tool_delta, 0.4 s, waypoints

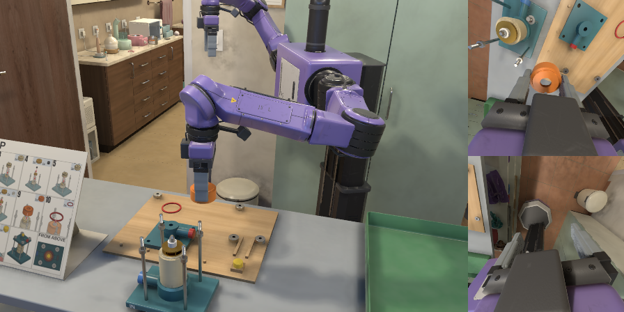R -79 277 1538, 0 100 0, -18 0 98, 94. L -57 454 830, 0 100 1, 4 -1 100, 56. Base. Camera 676, 1 41 91, 100 -3 0

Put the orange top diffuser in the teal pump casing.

R500500500500500500500 L552406505501500500494 B500500500
